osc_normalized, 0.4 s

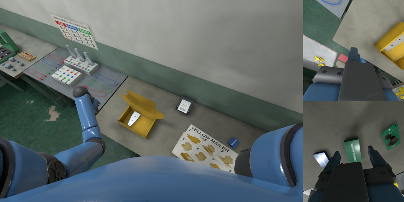R 177 -748 78, -5 -7 -100, -82 -57 9, 88. L 490 384 179, 0 1 -100, -7 -100 -1, 0. Base. Camera 98 -3 944, 52 -2 -86, -3 -100 0

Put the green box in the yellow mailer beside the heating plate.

[-0.009, -0.005, -0.018, 0.000, 0.000, 0.000, -0.86, 0.000, 0.000, 0.000, 0.000, 0.000, 0.000, 1.00, 0.000, 0.000, 0.000]
